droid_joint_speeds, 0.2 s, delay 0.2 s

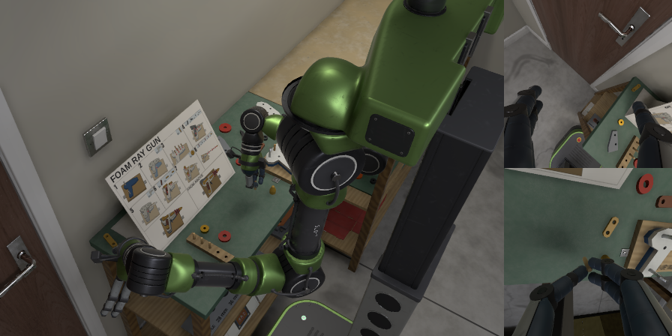R joints -12 -3 99 31 -100 98, 404 -117 99, -8 -19 -98, 20 -97 17, 0, tips 0 -9 145, 12 9 147, -12 7 146. L joints 52 -6 126 53 -98 86, 421 459 287, 45 21 -87, 61 -78 13, 126, tips 0 75 145, 12 -74 147, -12 -74 147. Torso joints 816. Base. Camera -132 779 1281, 36 -58 -73, -83 -55 3

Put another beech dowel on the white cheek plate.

[0.70, 0.06, -0.04, 0.01, -0.10, -0.18, 1.00, 0.000, 0.000, 0.000, 0.000, 0.000, 0.000, 0.000, 0.000, 0.000, 0.00, 0.00, 0.00, 0.00, 0.00, 0.00, 0.00, 0.000, 0.000, 0.000, 0.000, 0.000, 0.000, 0.000, 0.000, 0.000, 0.000, 0.000, 0.000, 0.00]
